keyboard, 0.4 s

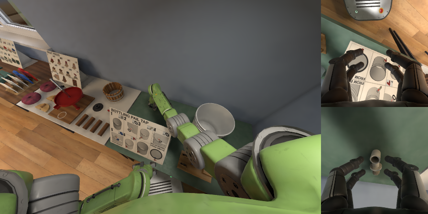R -43 763 561, -2 98 21, -100 -3 5, 47, tips 18 -32 147, 18 32 147, -18 32 147, -18 -32 147. L -86 694 72, -3 95 31, -100 0 -9, 53, tips 18 34 146, 18 -34 147, -18 -34 147, -18 34 147. Base. Camera 816, 0 81 58, 100 0 0

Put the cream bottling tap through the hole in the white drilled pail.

R> a5 f28 s2 k1 x1
